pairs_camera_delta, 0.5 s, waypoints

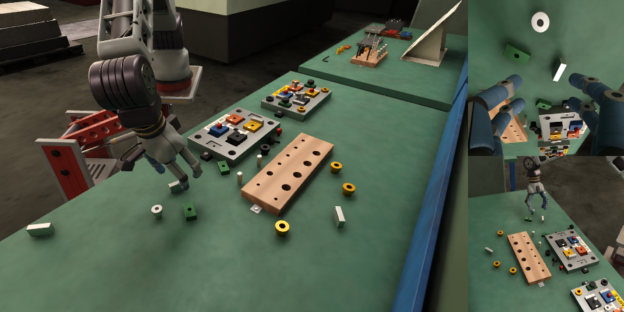R -127 33 623, 16 58 80, -78 -43 46, 61, tips 19 -39 147, 18 38 147, -18 38 147, -18 -38 147. Base. Camera 503, 2 -79 -61

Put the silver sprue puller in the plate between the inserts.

position x=-31 y=+47 z=-26 rotation rx=-0.2 ry=+0.2 rz=-0.5 grip=-1 thumb thumb_x=+0 thumb_y=+0 thumb_z=+0 index index_x=+0 index_y=-1 index_z=-1 middle middle_x=+0 middle_y=-1 middle_z=-1 ring ring_x=+0 ring_y=+1 ring_z=-1 | base forward=+0 left=+0 turn_left=+0.0
